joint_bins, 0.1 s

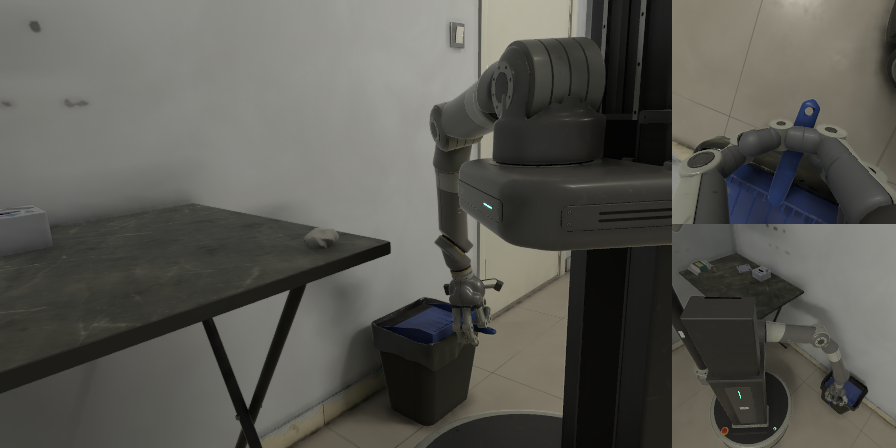R joints 85 93 -11 62 -20 28 -138, -32 -610 306, -27 -5 -96, 50 85 -19, 64, tips 0 -39 176, 30 -25 119, 0 49 179, -30 45 178. Torso joints 575. Camera 354 683 938, 1 -98 -22, -100 1 -6

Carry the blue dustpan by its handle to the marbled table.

128 130 128 126 128 128 128 108 128 128 128 128 128 128 128 128 128 128 128 128 128
